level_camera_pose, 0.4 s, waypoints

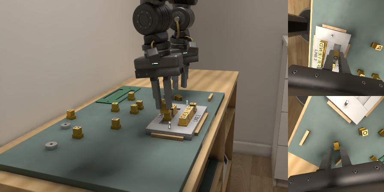R 110 236 934, -1 100 2, -87 0 -49, 23. L 44 226 703, 11 99 -4, -92 12 36, 15. Base. Camera 307, -1 28 96, 100 3 0
R528559483499600502413500451023 L511557426511599496408512536015 B500500500

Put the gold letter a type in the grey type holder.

R528558482478588542412501453028 L511562426511599496408512537000 B500500499
